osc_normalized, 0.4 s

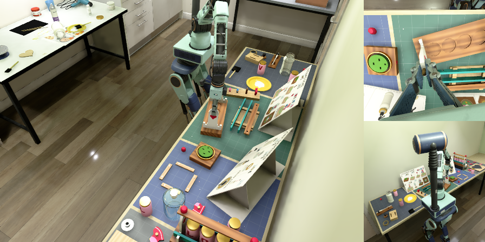R 345 -457 169, 0 0 -100, -27 96 0, 8. Base. Camera 707 -1482 1141, -34 63 -70, 87 49 1

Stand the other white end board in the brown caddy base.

[0.002, -0.004, -0.024, 0.000, 0.000, 0.000, 1.00, 0.000, 0.000, 0.000]
